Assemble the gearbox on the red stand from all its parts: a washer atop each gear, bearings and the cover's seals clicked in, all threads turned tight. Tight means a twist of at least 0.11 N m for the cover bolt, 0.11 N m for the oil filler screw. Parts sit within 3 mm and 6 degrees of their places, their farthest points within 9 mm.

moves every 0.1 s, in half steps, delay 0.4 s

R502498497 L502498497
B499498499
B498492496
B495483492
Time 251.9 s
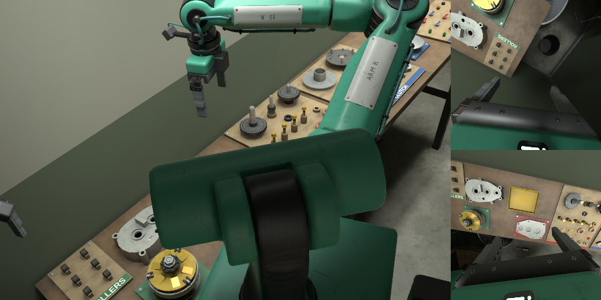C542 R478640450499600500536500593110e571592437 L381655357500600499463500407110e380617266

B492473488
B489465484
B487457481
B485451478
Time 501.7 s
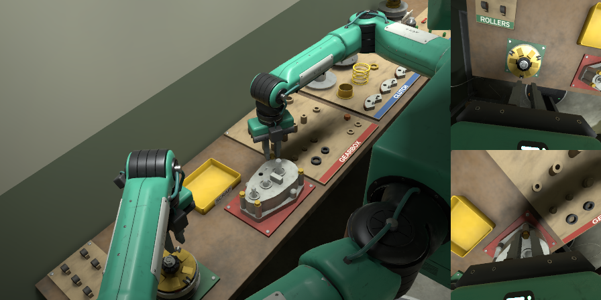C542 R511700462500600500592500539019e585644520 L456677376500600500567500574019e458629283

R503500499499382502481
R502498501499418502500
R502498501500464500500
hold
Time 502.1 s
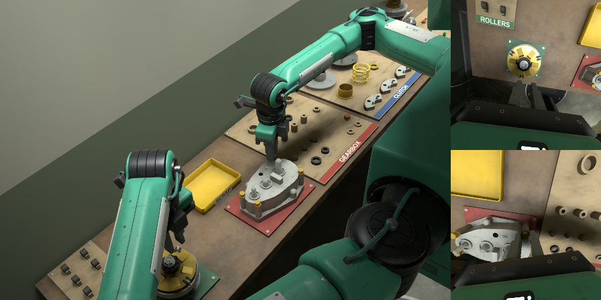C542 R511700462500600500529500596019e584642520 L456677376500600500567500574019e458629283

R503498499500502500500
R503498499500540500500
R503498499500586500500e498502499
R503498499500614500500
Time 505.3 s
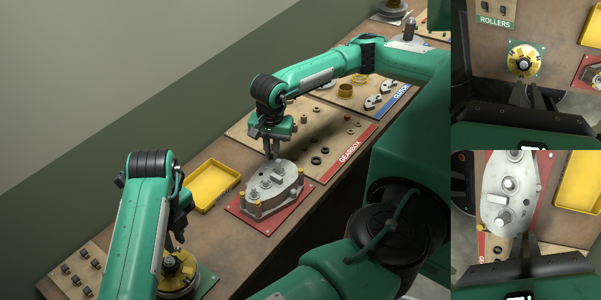C542 R511700462500600500406500534012e586660517 L456677376500600500567500574019e458630283

R501494498
hold
hold
R503494499500500500510
R503494499500500500507
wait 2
R502500501500482500500
R502500501500438500500
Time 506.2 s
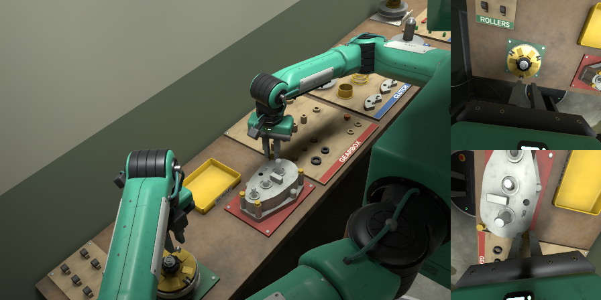C542 R511700462500600500406500534022e585660517 L456677376500600500567500574019e458630283

R503498499499398502500
R503498499499382502500
R504498501500380500500e498474506
R504500501500378500500
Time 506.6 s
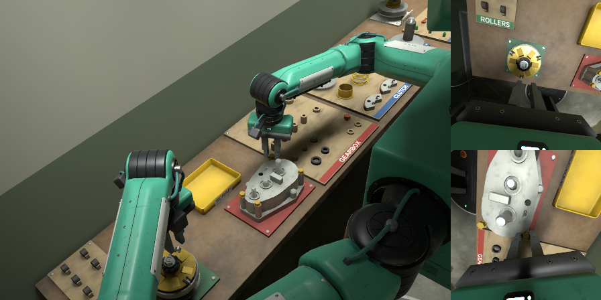C542 R511700462500600500403500524019e585659517 L456677376500600500567500574019e458630283

R502498501500378500500
R503498499499378502500
R503498499499378502500
R504498501500378500500
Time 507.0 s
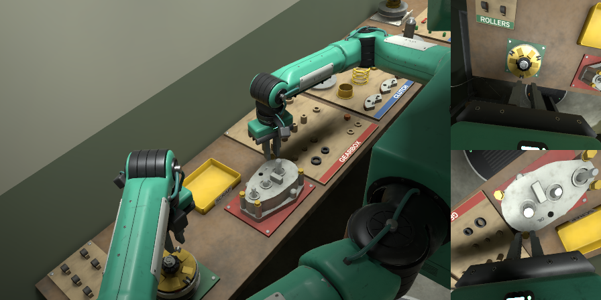C542 R511700462500600500417500444019e585655518 L456677376500600500567500574019e458630283

R502498501500378500500
R502498501499378502500
R503498499499378502500
R503498499500378500500
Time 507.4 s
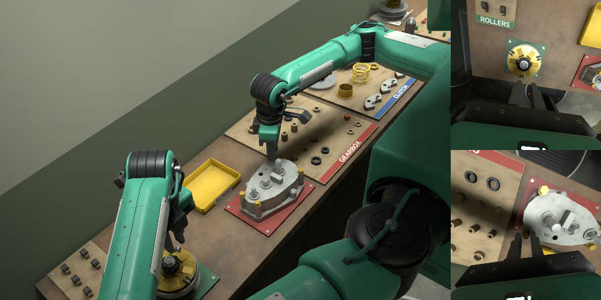C542 R511700462500600500490500401019e585651519 L456677376500600500567500574019e458630283

R503498499500378500500
R503500499500378500500e497484501
R503498499499378502500
R502498501499378502500
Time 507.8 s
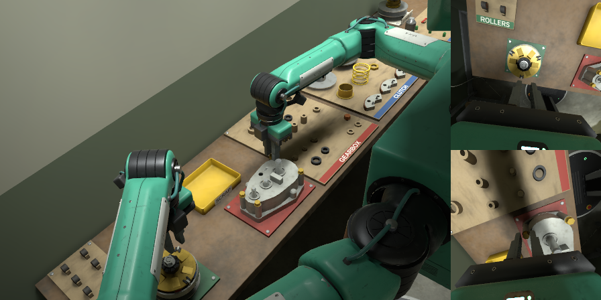C542 R511700462500600500570500428019e585648519 L456677376500600500567500574019e458630283

R503500502500378500500
R503498499500380500500
R503498499500378500500
R503498499500378500500
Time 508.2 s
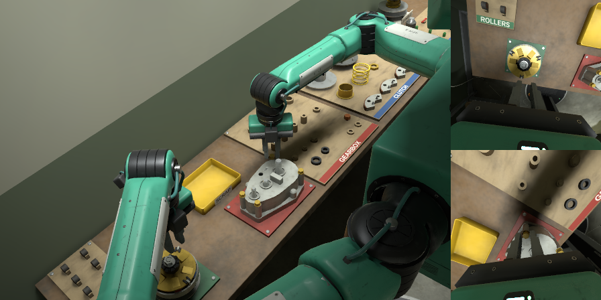C542 R511700462499600500600501508019e585645520 L456677376500600500567500574019e458629283

R503498499500378500500
R503498499500380500500
R503498499500396500481
R502498501500440500500
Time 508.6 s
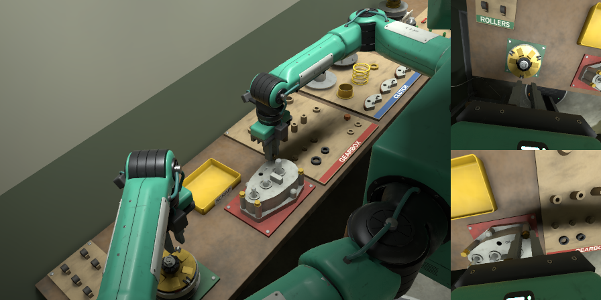C542 R511700462500600500558500581019e585643520 L456677376500600500567500574019e458629283

hold
hold
R503498499500518500500
R503498499500562500500e498502499
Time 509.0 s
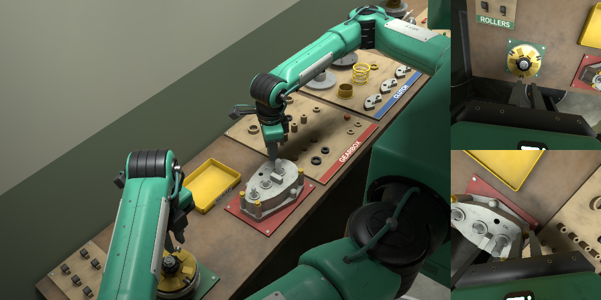C542 R511700462500600500485500599013e584641520 L456677376500600500567500574019e458629283

R503498499500598500500
R503498499500614500500
R502498501500616500500
R502498501500618500500
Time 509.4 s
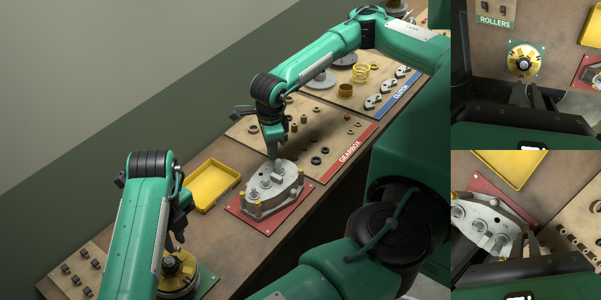C542 R511700462500600500491500600012e584641520 L456677376500600500567500574019e458629283

R502498501500618500500
R502498501500620500500
R502498501500618500500e500504500
R502498501501618498500
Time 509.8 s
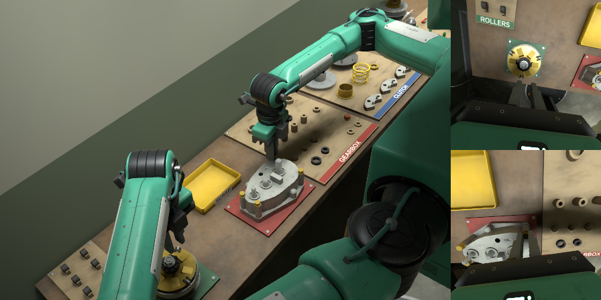C542 R511700462500600500566500575012e585643520 L456677376500600500567500574019e458629283

R502498501501618498500
R502498501500618500500
R503498499502618501500
R503498499502618501500
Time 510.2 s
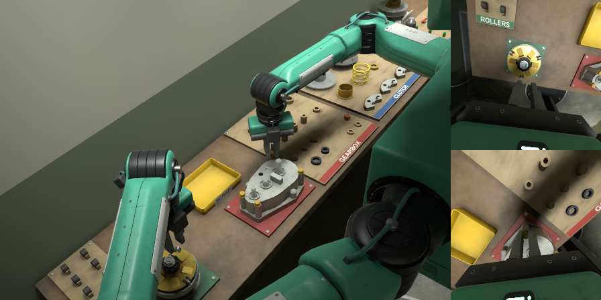C542 R511700462500600500600500500012e585645520 L456677376500600500567500574019e458629283

R503498499500618500500
R503498499500616500500
R503498499500616500500
R503498499500618500500
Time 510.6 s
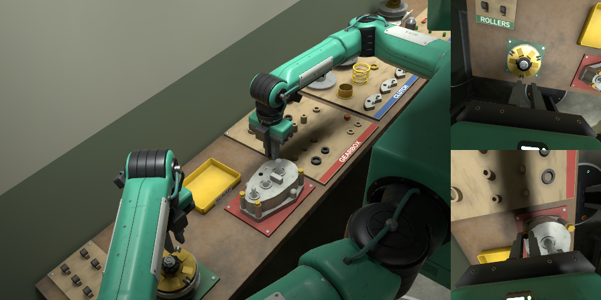C542 R511700462500600500566500425012e585647519 L456677376500600500567500574019e458630283

R503498499500618500500
R503498499500618500500
R503498499500606500500
R503498499500576500500
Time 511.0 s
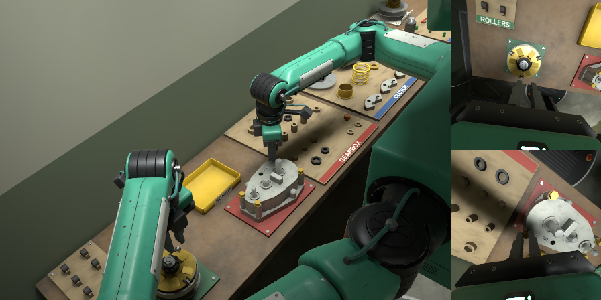C542 R511700462500600500489500401012e585650519 L456677376500600500567500574019e458630283

R503498499500548500500
R503498499500536500500
R503498499500530500500
R503498499500518500500
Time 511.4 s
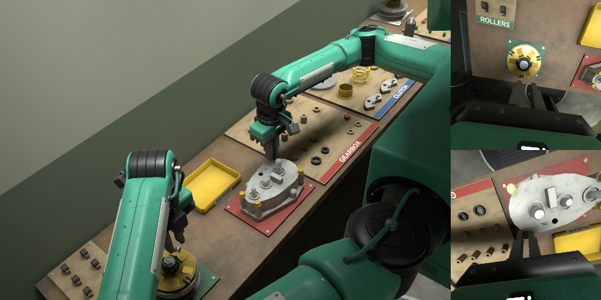C542 R511700462499600500422499437012e586654518 L456677376500600500567500574019e458630283

hold
R502498501500504500500
hold
R502498501500504500510
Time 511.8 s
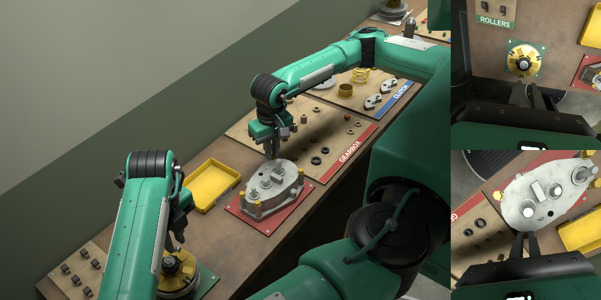C542 R511700462499600500410500457012e585655518 L456677376500600500567500574019e458630283

R502498501500502500507
hold
hold
R503488499
R503462499
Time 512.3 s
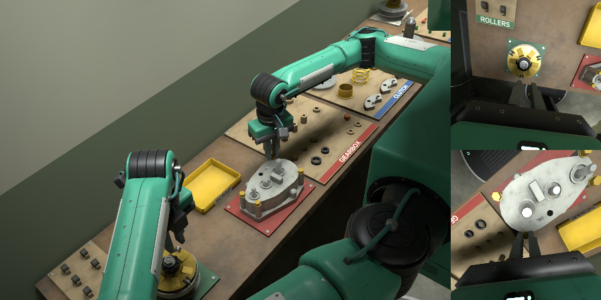C542 R511700462500600500409500458020e585656518 L456677376500600500567500574019e458630283

R512444508500494500500
R534450525500480500500
R558468546500464500500
R575484560500450500500
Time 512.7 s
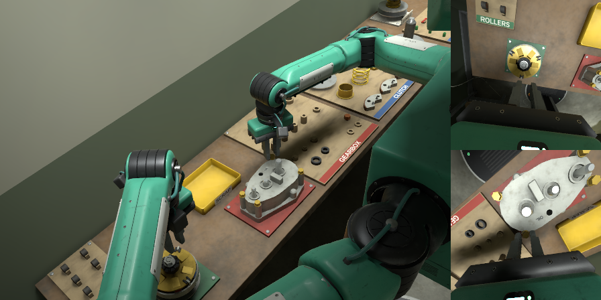C542 R511699462500600500409500458019e585655518 L456677376500600500567500574019e458630283

R583496567500440500500
R584504568498434499500
R583506567498432499514e614486524
R583508567500428500500
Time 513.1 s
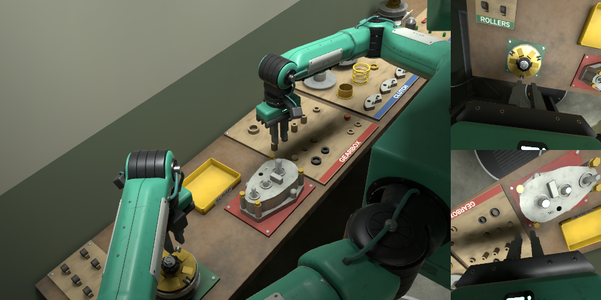C542 R519690469500600500418500443019e591650522 L456677376500600500567500574019e458630283

R583510567500426500500
R583514567500426500500
R583514567500426500500
R583518567500426500500
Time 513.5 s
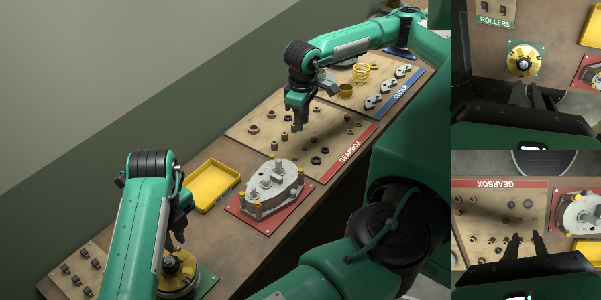C542 R535691483500600500453500412033e614648527 L456677376500600500567500574019e458629283

R581522566500428500500
R579526565500430500500
R575532560500436500500
R567538554500444500500
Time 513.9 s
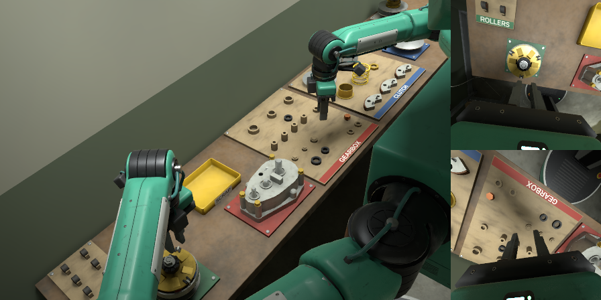C542 R553694497500600500504500400033e638645528 L457677376500600500567500574019e458629283

R555542544500454500500
R534542528500468500500
R518534512500480500500
R506518502
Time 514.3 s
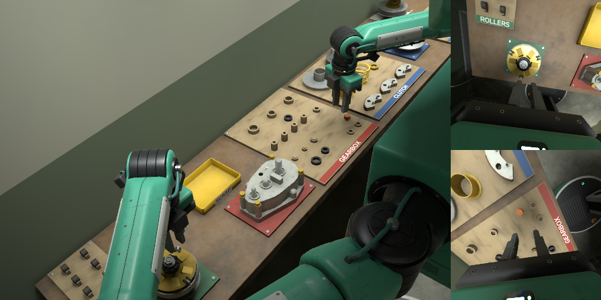C542 R569700511500600500550500413033e659643523 L457677376500600500567500574019e458629283

hold
R501498498502500501500
hold
R501498498
